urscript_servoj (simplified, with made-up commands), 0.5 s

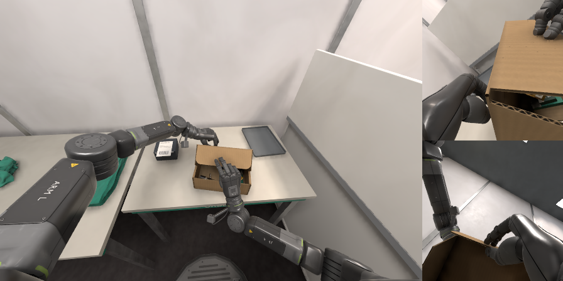R joints 12 27 -58 97 -124 -64 133, 435 -66 191, 97 22 10, -11 1 99, 2, tips 15 40 125, 25 54 126, 7 59 126, -9 41 57, -21 40 52. L joints 82 11 -105 49 -28 42 102, 580 -56 130, 5 -31 -95, -13 94 -31, 0, tips 15 -42 124, 24 -51 125, 6 -51 125, -10 -41 61, -22 -40 55. Torso joints 346. Base. Camera 78 -7 644, 73 -6 -68, -8 -100 0
right: servoj([0.2073, 0.4795, -1.0049, 1.6917, -2.1686, -1.1156, 2.3148])
right: rq_move(250)
right: set_thumb([0.015, 0.040, 0.125])
right: set_index([0.025, 0.054, 0.126])
right: set_middle([0.007, 0.059, 0.126])
right: set_ring([-0.009, 0.041, 0.057])
right: set_little([-0.021, 0.040, 0.052])
left: servoj([1.4343, 0.1946, -1.8355, 0.8563, -0.4810, 0.7352, 1.7756])
left: rq_move(255)
left: set_thumb([0.015, -0.042, 0.124])
left: set_index([0.024, -0.051, 0.125])
left: set_middle([0.006, -0.051, 0.125])
left: set_ring([-0.010, -0.041, 0.061])
left: set_little([-0.022, -0.040, 0.055])
set_torso([0.346])
set_base([0.000, 0.000, 0.0000])

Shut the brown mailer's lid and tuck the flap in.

right: servoj([0.1914, 0.4915, -0.9964, 1.7401, -2.1291, -1.0695, 2.2799])
right: rq_move(255)
right: set_thumb([0.015, 0.039, 0.124])
left: servoj([1.4304, 0.1964, -1.8376, 0.8618, -0.4821, 0.7366, 1.7744])
left: rq_move(254)
left: set_thumb([0.016, -0.045, 0.123])
left: set_index([0.024, -0.048, 0.124])
left: set_middle([0.006, -0.048, 0.124])
left: set_ring([-0.010, -0.040, 0.061])
left: set_little([-0.021, -0.040, 0.055])
